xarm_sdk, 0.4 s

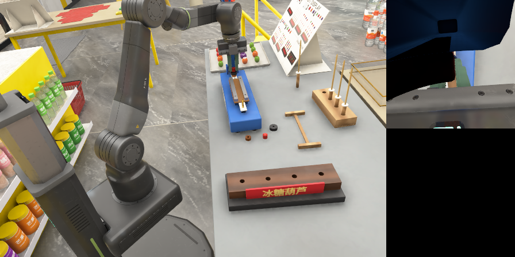R 647 3 108, 0 0 -100, 72 -69 0, 15. Base. Camera -206 -726 664, 50 63 -60, 70 -70 -15
arm.set_servo_cartesian([647.0, 2.7, 108.5, -179.9, 0.1, 46.2])
arm.set_gripper_position(115)
base.move(0.0, 0.0, 0.0)

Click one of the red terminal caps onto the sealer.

arm.set_servo_cartesian([646.8, 2.9, 109.7, -180.2, -0.1, 46.2])
arm.set_gripper_position(254)
